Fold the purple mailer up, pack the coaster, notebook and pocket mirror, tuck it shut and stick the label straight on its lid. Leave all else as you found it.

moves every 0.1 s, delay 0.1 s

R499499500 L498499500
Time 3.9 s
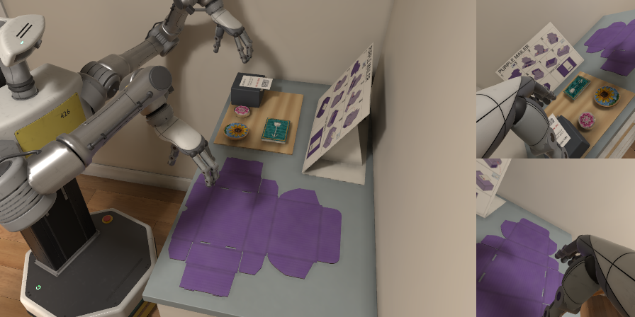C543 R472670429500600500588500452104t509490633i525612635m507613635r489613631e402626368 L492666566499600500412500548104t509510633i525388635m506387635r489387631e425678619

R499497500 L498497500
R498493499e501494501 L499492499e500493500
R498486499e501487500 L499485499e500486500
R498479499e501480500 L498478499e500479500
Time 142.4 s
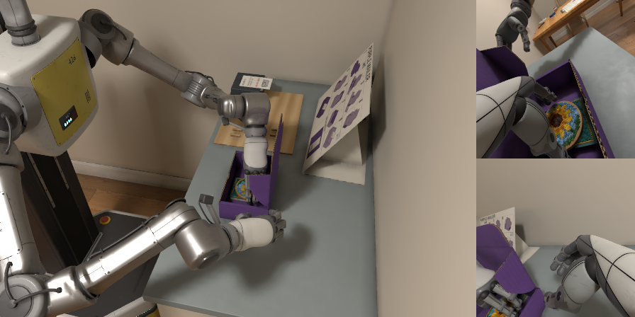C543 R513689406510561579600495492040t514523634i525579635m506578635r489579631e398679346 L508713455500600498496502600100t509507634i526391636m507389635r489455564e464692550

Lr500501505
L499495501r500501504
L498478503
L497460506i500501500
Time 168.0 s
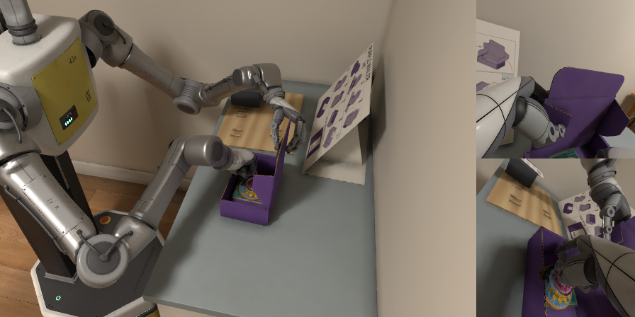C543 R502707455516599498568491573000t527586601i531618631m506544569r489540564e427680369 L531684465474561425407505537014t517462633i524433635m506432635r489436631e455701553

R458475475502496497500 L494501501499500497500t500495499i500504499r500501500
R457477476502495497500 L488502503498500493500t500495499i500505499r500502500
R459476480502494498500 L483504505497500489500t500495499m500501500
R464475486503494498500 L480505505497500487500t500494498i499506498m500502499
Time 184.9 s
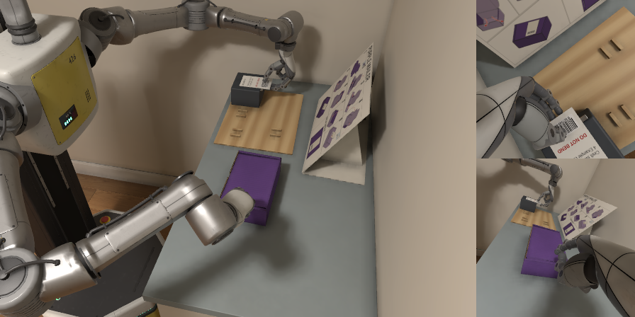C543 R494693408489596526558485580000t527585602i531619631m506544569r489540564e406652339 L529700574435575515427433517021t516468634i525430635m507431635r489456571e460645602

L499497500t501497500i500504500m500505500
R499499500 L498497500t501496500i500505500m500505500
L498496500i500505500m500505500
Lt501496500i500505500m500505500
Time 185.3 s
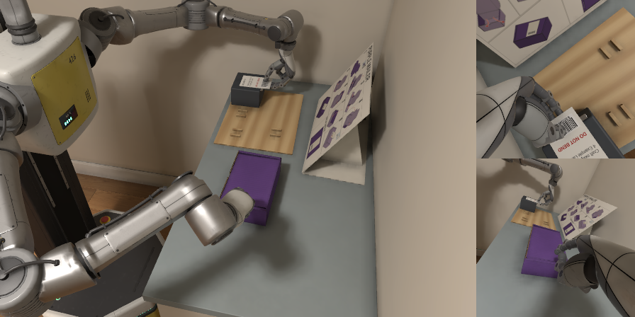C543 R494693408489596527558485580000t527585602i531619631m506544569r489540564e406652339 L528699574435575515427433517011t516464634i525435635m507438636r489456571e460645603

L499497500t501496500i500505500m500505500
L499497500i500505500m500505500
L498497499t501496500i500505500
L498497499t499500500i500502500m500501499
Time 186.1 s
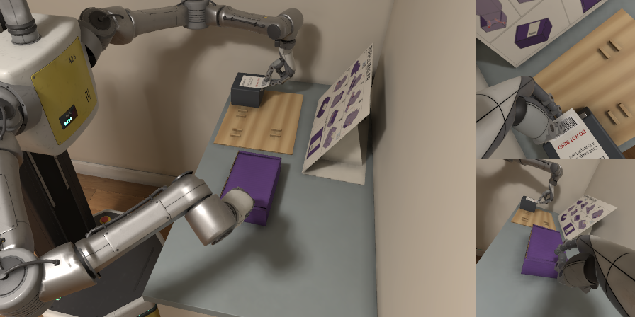C543 R494693408489596526558485580000t527585602i531619631m506544569r489540564e406652339 L528698575435575515427433517000t517458634i525444635m507444635r489456569e460645603

Lt501488496r500500497
Lt501488496i499504499r500500497
L499498500t501488496r500500497
L498493500t501488496r500499497
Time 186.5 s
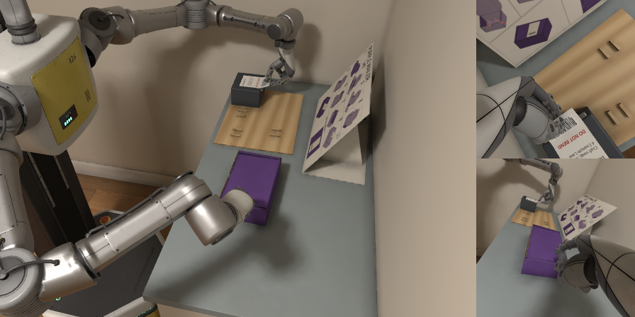C543 R494693408489596526558485580000t527585602i531619631m506544569r489540564e406652339 L528698574435574515427433517000t517458633i525444634m506445635r489456566e460645603

L496487500t501488496r500499497
L494482501t500489496m500506497r500499497
L494478501t500489496
L495469501t500489496r500499498
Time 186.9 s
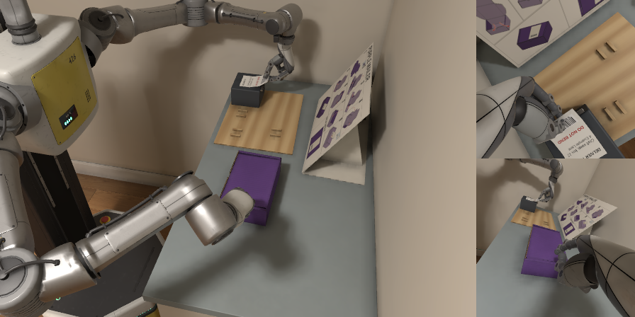C543 R494693408489596526558485580000t527585602i531619631m506544569r489540564e406652339 L527693575435575515427433517000t517457633i525444635m507445635r489455562e459643604

L496461499t500489496i499505498
L496459496500502501500t500489496r500499499e505476497
L496463492501506501500t500489496e507473495
L495476484501511501500t500489496e510478492
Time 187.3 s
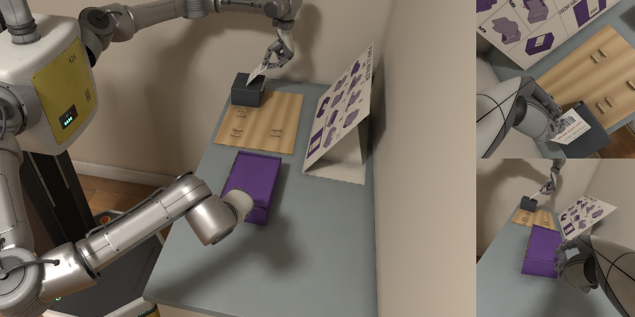C543 R494693408489596526558485580000t527585602i531619631m506544569r489540564e406651339 L525678574435574516428433518000t517457633i525444635m507446635r489454560e459636605

L494490477501516502500t500489496e511489490
L493499473501519502500t500489496e513496487
Re502501501 L493502472502519502500t500489496e512496487
L492502472501519502500t500489496m500505498e512493486
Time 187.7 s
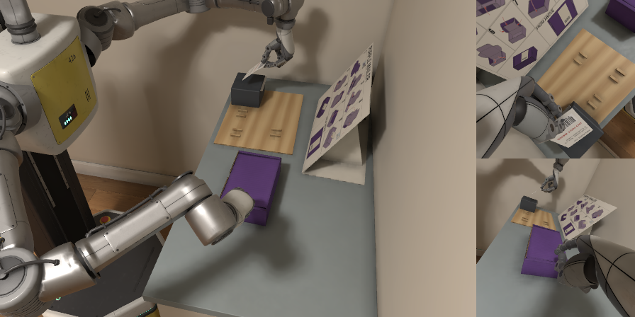C543 R494693408489596526558485580000t527585602i531619631m506544569r489540564e406651339 L524675566439573532435431533000t517457633i525444635m507446635r489454560e462629602

L492501472501520502500t500489496
L491501472501520502500t500489496
L492501473501519501500t500489496e512497485
L492501473501519501500t500489496e510493486
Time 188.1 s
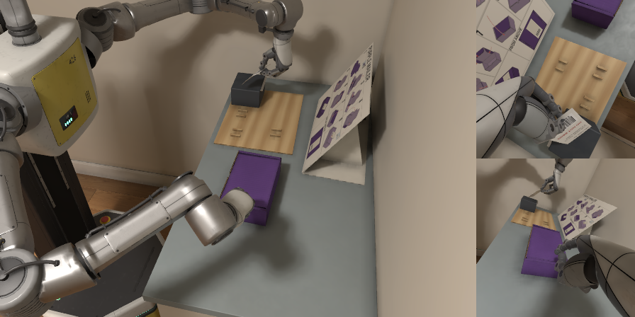C543 R494693408489596527558485580000t527585602i531619631m506544569r489540564e406652339 L521675555449570550449429548000t517457633i525444635m507446635r489454560e466628598

L491501473501519501500t500489496e511496485
L491502473502519502500t500489496
L491501473502519501500t500489496
L491502474501519501500t500489496e511494483
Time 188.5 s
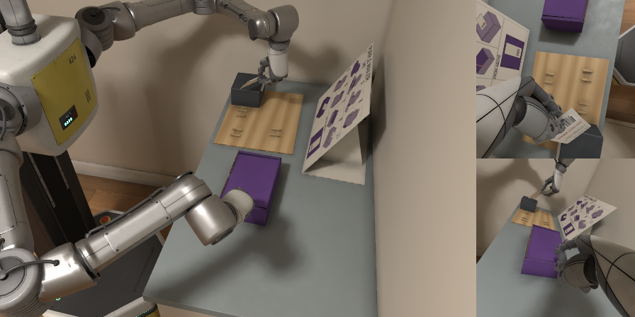C543 R494693408489596527558485580000t527585602i531619631m506544569r489540564e406651339 L519676545463568564465427558000t517457633i525444635m507446635r489454560e470626592

L490501474501520501500t500489496e511491482
L491501474502519501500t500489496e510496483
L490502474502519501500t500489496
L491502474502519501500t500489496
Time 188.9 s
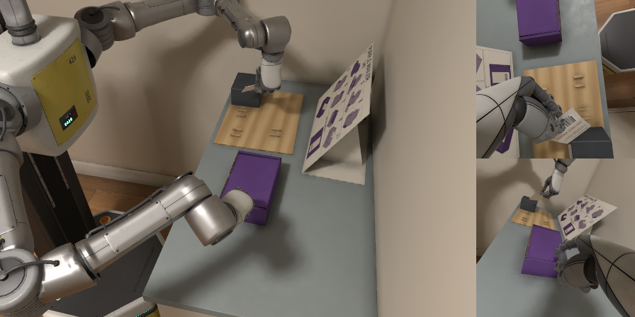C543 R494693408489596527558485580000t527585602i531619631m506544569r489540564e406652339 L516677534481566573482425563000t517457633i525444635m507446635r489454560e474624586

L491502475502520500500t500489496e510498481
L491501475501520500500t500489497e509491481
L490501475501519500500t500489497e508492482
L490501475502519500500t500489496m499504498
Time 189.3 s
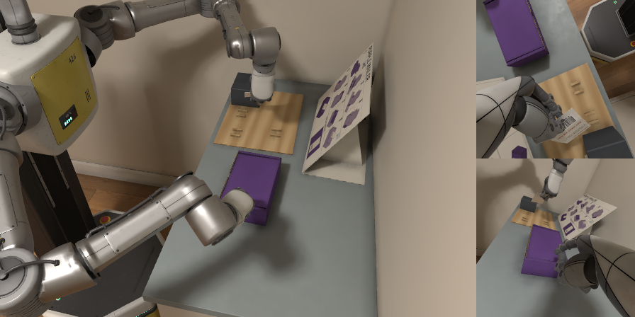C543 R494693408489596527558485580000t527585602i531619631m506544569r489540564e406651339 L514678524502564577501423564000t517457634i525444635m507446635r489454560e477622580

L490501475502520500500t500489496
L491501476502520499500t500489496
L491502476502519499500t500489496
L490502476502519499500t500489496
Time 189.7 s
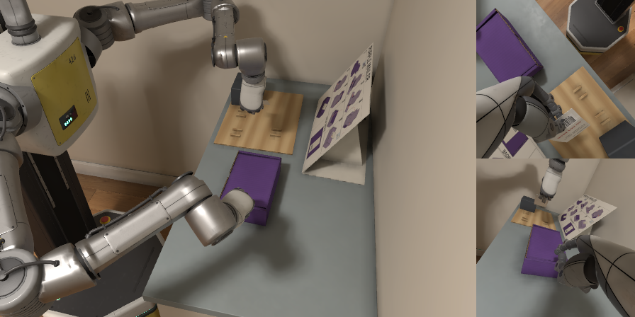C543 R494693408489596527558485580000t527585602i531619631m506544569r489540564e406651339 L511679513525561575517421558000t517457634i525444635m507445635r489454560e480622573

L490502477501519500500t500489496
L491502477501520499500t500489496
L491502477502520499500t500489496
L491501477502520499500t500489496
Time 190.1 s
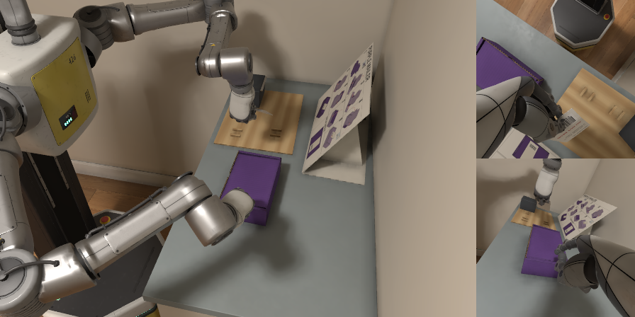C543 R494693408489596527558485580000t527585602i531619631m506544569r489540564e406651339 L509680503545559567532419550000t517457634i525444635m507445635r489454560e483623566

L491501477501519499500t500489496
L491502478501519498500t500489496
L491502478501520498500t500489496
L491502478501520498500t500489496
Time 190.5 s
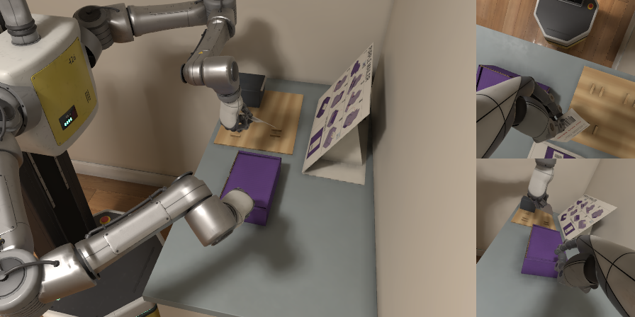C543 R494693408489596527558485580000t527585602i531619631m506544569r489540564e406651339 L506681493563556553542417537000t517457634i525444635m507445635r489454560e484624559

L491501478501519498500t500489496
L492501478501519498500t500489496
L492502478501520498500t500489496
L492502479501520498500t500489496
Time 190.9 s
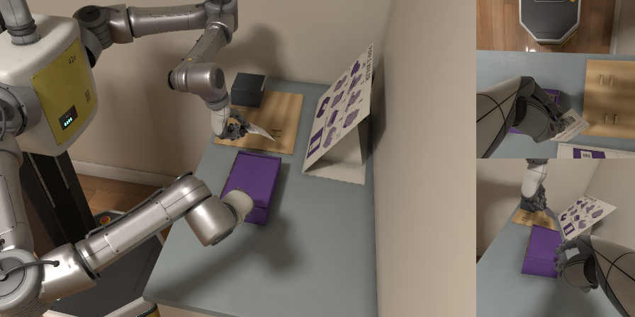C543 R494693408489596527558485580000t527585602i531619631m506544569r489540564e406651339 L504681482577554535548416523000t517457634i525444635m507445635r489454560e486625554

L492502479500520498500t500489496
L493501479500520498500t500489496
L493502479500520498500t499489496
L493501479500519498500t499489496
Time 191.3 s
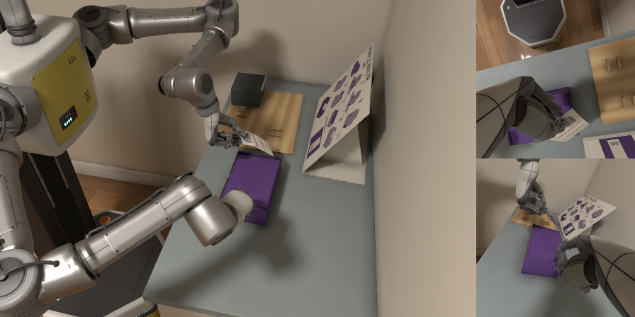C543 R494693408489596527558485580000t527585602i531619631m506544569r489540564e406651339 L502682472585551512551414508000t517457634i525444635m507445635r489454560e486626549

L493501479500519498500t499489496
L493501479500520498500t499489496
L493502480500520498500t499489496
L495501483499516498500t499489496
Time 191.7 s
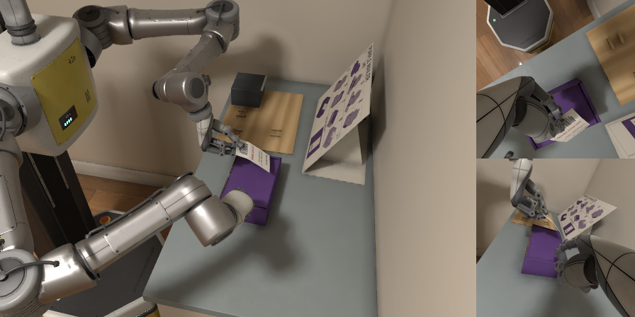C543 R494693408489596527558485580000t527585602i531619631m506544569r489540564e406651339 L499683462587549489548413494000t517457634i525444635m507445635r489454560e487627546

L496501488499512498500t499489496
L497500494500507499500t499489496
Lt499489496
Lt499489496
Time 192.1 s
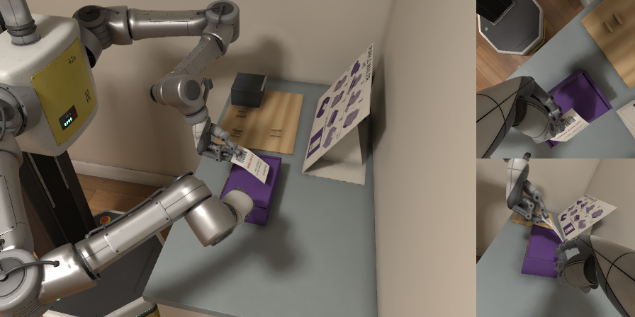C543 R494693408489596527558485580000t527585602i531619631m506544569r489540564e406651339 L498683457585547476545412487000t517457634i525444635m507445635r489454560e487628545

Lt499489496
Lt499489496
Lt499489496
L500500503t499489496i498506498
Lt499489496
Lt499489496
Lt499488496i499507497m499505498
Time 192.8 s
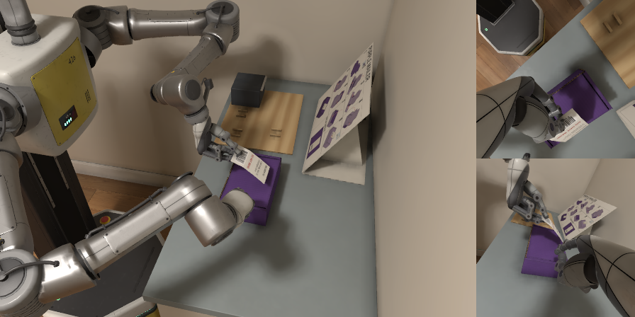C543 R494693408489596527558485580000t527585602i531619631m506544569r489540564e406651339 L498684457585547476545412487000t517457634i525444635m507445635r489454560e487628545

Lt499488496
Lt499488496
L501502501t499488496i499506498
L503506501501500499500t499488496
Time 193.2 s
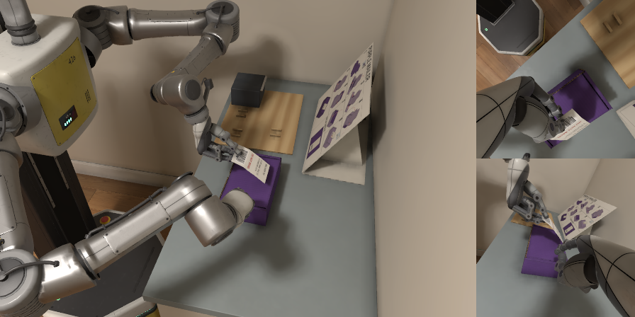C543 R494693408489596527558485580000t527585602i531619631m506544569r489540564e406651339 L498684457585547476545412487000t517457634i525445634m506445635r489454560e487628545

L505510500503500499500t499488496
L505512499503501499500t499488496
L504512499502501499500t499487496
L502509500t499487496
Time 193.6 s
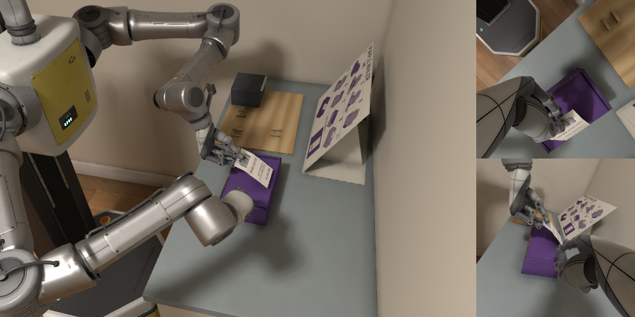C543 R494693408489596527558485580000t527585602i531619631m506544569r489540564e406651339 L500688457585547477544412484000t517458634i526445635m506445635r489454560e487629543

L499507501501500503500t499487496
L496506502502500508500t499488495
L495506503503500512500t499488495
L495507502503500512500t499488495i498506497
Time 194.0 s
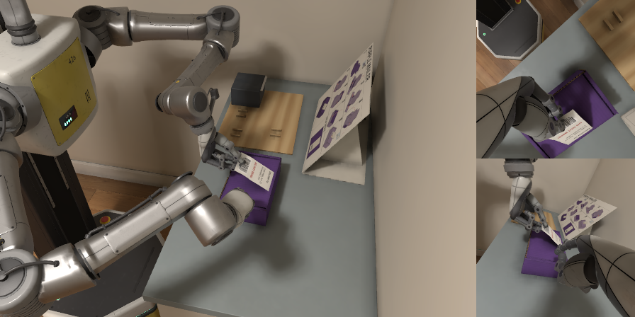C543 R494693408489596527558485580000t527585602i531619631m506544569r489540564e406651339 L500692457582553478550415481000t517457634i526445635m506445635r489454560e487631543

R501500505 L496508502503500510500t499488496
R504501512499498501500 L497509502503500509500t499487496
R509502524498496503500 L498509502502500508500t499488496
R514504539498493505500 L500508501502500508500t499488496
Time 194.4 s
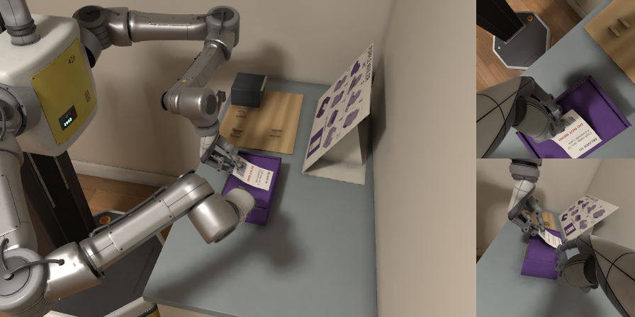C543 R495694410487596526557486581000t527585602i531619631m506544569r489540564e408652340 L498696457573565481562424478000t517457634i525445635m506445635r489454560e487631542

R518506550497492505500 L500507501502500507500t499488496
R520508554496491506500 L500506501501500505500t499488496
R515513548496492504500e542505538 L499504501501500503500t499488496
R507523538498495502500e526509528 L499501501500500502500t499488496
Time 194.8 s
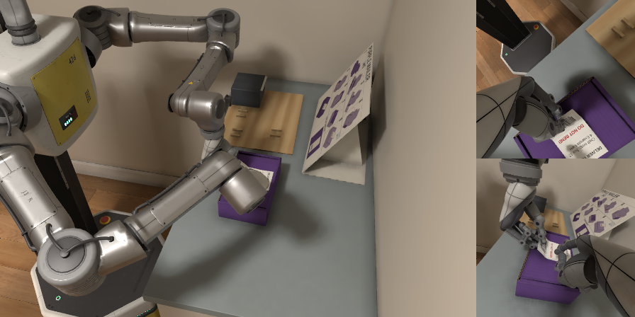C543 R502697430476595520548494588000t527585602i531619631m506544569r489540564e425654352 L498700457567572482568430476000t517457634i525445635m506445635r489454560e487632542

R499527522 L499499500t499488496
R497522509 Lt499488496
R497515502 Lt499488496
R497514501 Lt499488496
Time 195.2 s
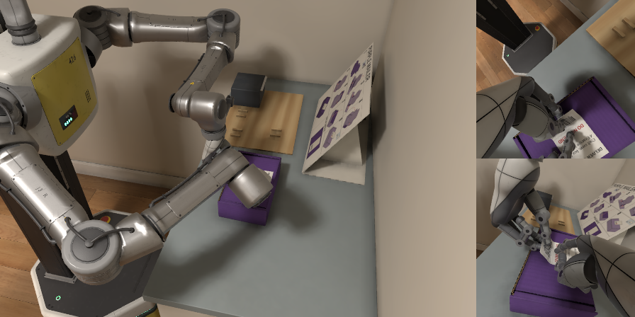C543 R503706437475595519545494589000t527585602i533621630m506544569r489540564e431658360 L498700457566573482569431476000t517457634i526445635m506445636r489454560e487633541

R497514501498500501500 Lt498488495
Ri496497502 Lt498488495
Ri495493504 Lt498488495
Ri494491505 Lt498488496
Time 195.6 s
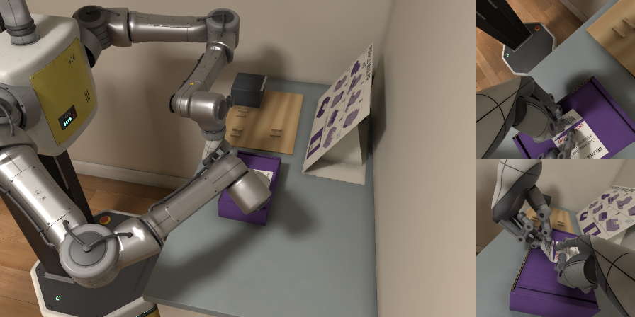C543 R503707437476595522546491589000t527585602i536626628m506544569r489540564e430660360 L498700457566573482569431476000t517457634i526445635m506445635r489454560e487633542

Ri494492504 Lt498488496
Ri493489505 Lt499494498i499503499m500502499
Ri492488505 L499497500t500500499i500501500m500501500
Ri492487505 Lt500501500i500499500m500499500
Ri491486505 L499496501
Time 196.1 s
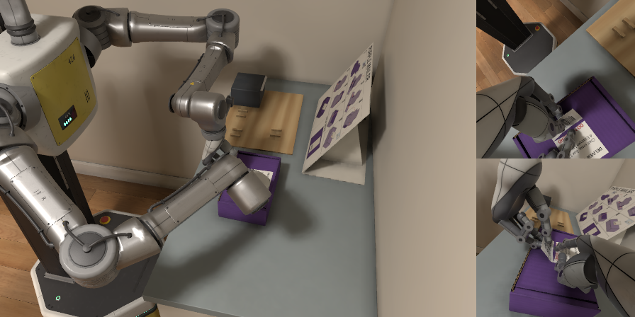C543 R503707437477595522545490589000t527585602i535625629m506544569r489540564e430661360 L498700457566573482569431476000t517458634i526444635m506445636r489454560e487633541

Ri491485505 L498496501t500501500i500499499m500499499
R498509501i490485505 L498496501i500499499
Lt499505500i500496499m500496499r500500501
Ri490485505 Lt499507501i500493500m500490499r500502505
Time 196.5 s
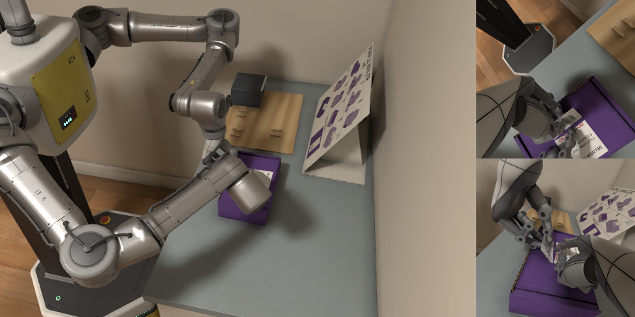C543 R503707438477595523545490589000t527585602i534624629m506544569r489540564e430661360 L498699457566573482569431476001t517459634i526441635m507442636r489454560e487632541

Ri490484505 L498496502t499505501i500493500m500490499r500503507
Ri490483505 L497494502t500502500i499494500r500502507
Ri489483506 L496492503m500499500r500501506
L494491503m500502500
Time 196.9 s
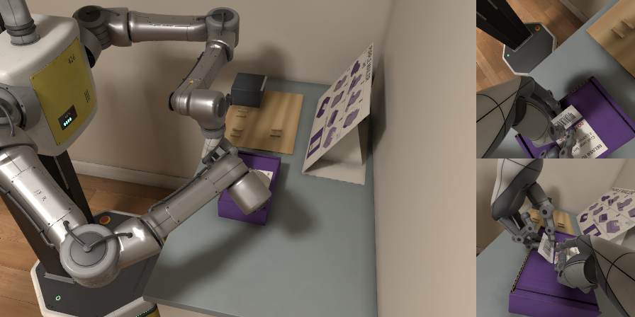C543 R503707438477595523545490589000t527585602i534623629m506544569r489540564e430661360 L498698457567572482569431477017t516465634i526431636m507431635r489456567e487632542

Ri489483506 L493490503i499501499m500503500
Ri489481506 L493490502i500502499r500500501
Ri489479506 L492488503i500503499m500504498
Ri489478506 L491485503i500503500m500505497
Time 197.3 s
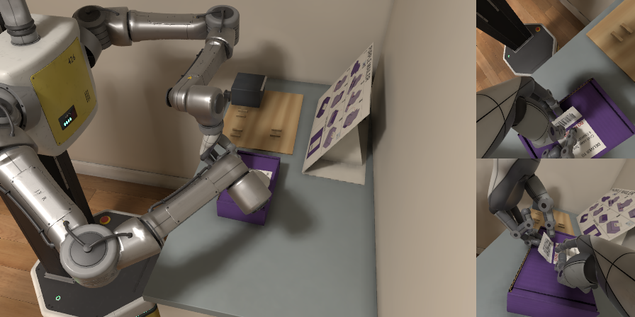C543 R503707438477595523544489589000t527585602i533623629m506544569r489540564e430661360 L497695458567572482568431476018t516465634i525430635m507431637r489457571e487630542

Ri490478506 L491484503i500502501m500502499
Ri490477506 L493486503e500488501
Ri491476506 L494488503
L494489502
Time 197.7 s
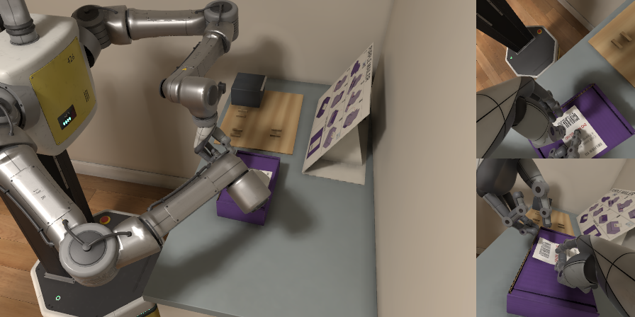C543 R503707438477595523545489589000t527585602i531622630m506544569r489540564e430661360 L493689459567572482569431476014t516465634i525433636m507435635r489457571e487626543

Ri491476506 L495493502
hold
Ri492475506
hold
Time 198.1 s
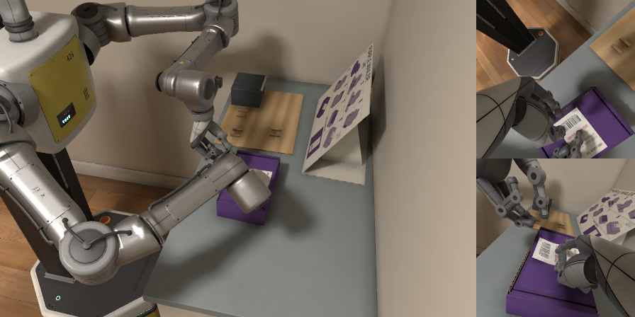C543 R503707438477595523544489589000t527585602i530621630m506544569r489540564e430660360 L491686459567572482569431476014t516465634i525434636m507434635r489457571e487623543

Ri492474506
hold
Ri492473506
L501500499
hold
Ri492472507
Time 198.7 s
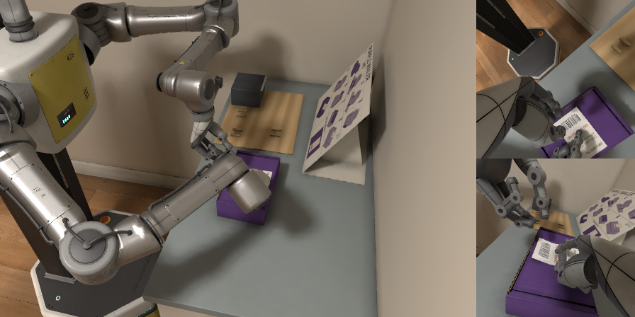C543 R503707438477595523545489589000t527585602i531621630m506544569r489540564e430660360 L491686459566573482569431476014t516465634i525434636m507434635r489457571e487623543

hold
hold
L500493510
R497511497 L500486521t500503500i500498500m500497500
R496506498i491473506 L502483534t499506500i500495500m500494500
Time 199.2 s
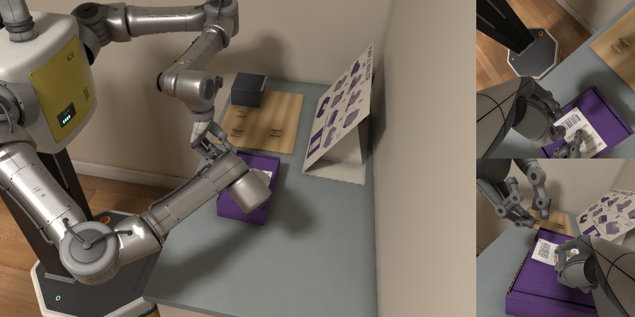C543 R503707438477595523545489589000t527585602i531620631m506544569r489540564e430660360 L491685460566573482569431476014t516465634i525434636m507434635r489457571e487623544

R495500499 L504485543t499509500i500491500m500491500
R491494500493500500500 L506487548t498510500i500490500m500490500
R486491501493500498500i494474504 L506489547t498511500i500489500m500489500
R478495503493500493500i496481502 L505490540t498511500i500489500m500489500
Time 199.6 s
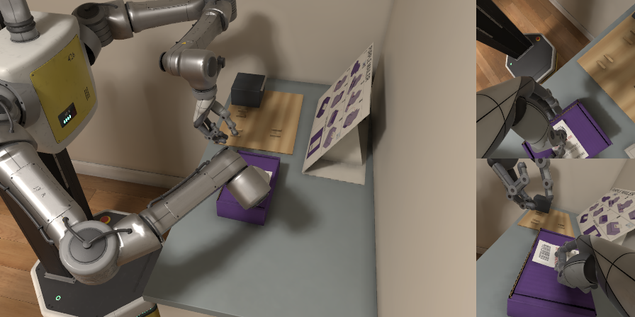C543 R502704439477595521545491589000t527585602i526611634m506544569r489540564e430658359 L493679476566572482569431477032t515474634i525425636m507425635r489457571e484618561

R473502505494500490500 L504492533t499507500
R478510504496500493500i502496500 L502495523
R489515501i503499500 L502497515
R498508499i504501500
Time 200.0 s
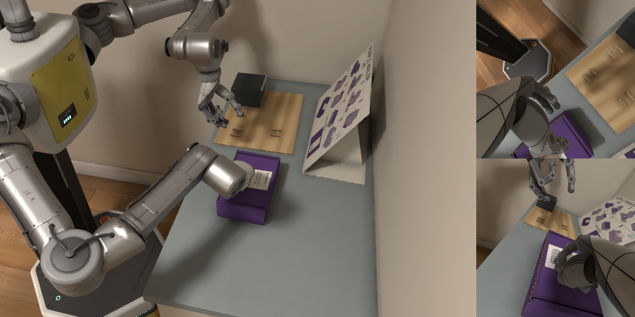C543 R495703440489598516544491589000t527585602i522598635m506544569r489540564e424658353 L495676490566572482569431477053t513483634i525414636m507414635r489457571e479615575

R503499498i505503500
R520496495i505505500
R536496491i503507500 L499499501
R539498489i503512498
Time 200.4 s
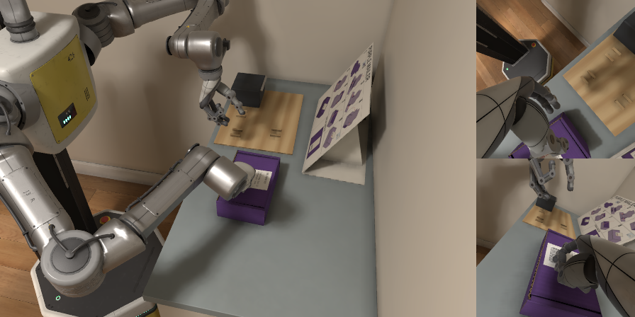C543 R498703439488598515544492589000t527585602i527601635m506544569r489540564e425658355 L495676491566573482569431476053t513484634i525414636m507414635r489457571e478615577

R533502490i503512497
R520508494i502510497
R508510497i501506498
R500499499i500503499e502497501
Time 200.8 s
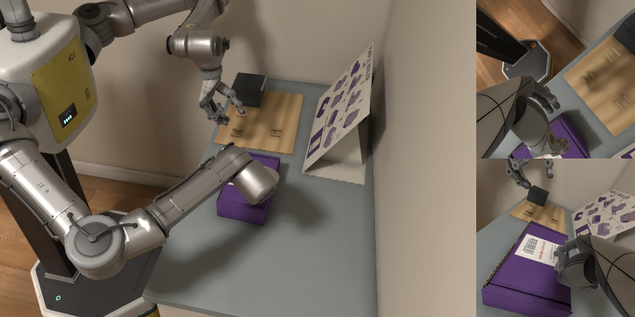C543 R512704436487598514544493590000t527585602i531616632m506544569r489540564e433657362 L495676492566573482569431477053t513484634i525414636m507414635r489457571e478615577

R496487498499500499500e500490496
R488475492498500497500
R478468484498501495500
R470468475498502493500
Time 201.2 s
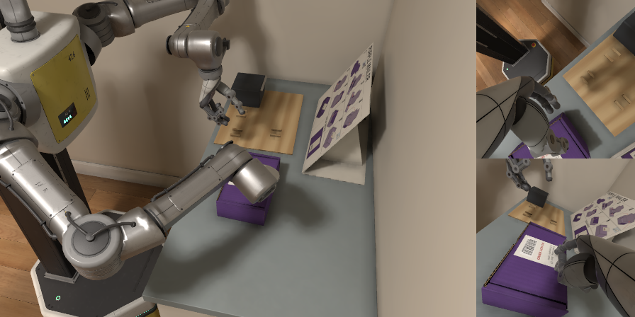C543 R511700434489598514544492590000t527585602i531619631m506544569r489540564e432654359 L496676492566573482569431477053t513484634i525414636m507414635r489457571e478615577

R468473468499504493500
R470481461500507494500
R472489457501509496500
R473493454501510496500
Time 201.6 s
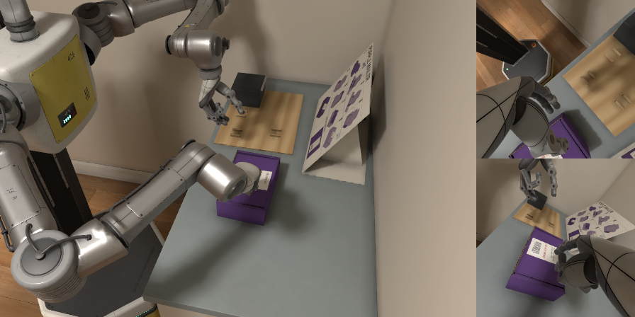C543 R499690422500599512548489587000t527585602i531619631m506544569r489540564e416648345 L495676492566573482569431476053t513484634i525414636m507414635r489457571e478615577

R473495454501511496500e449487473
R476495459501510496500
R480495467501508497500
R486497477501506498500
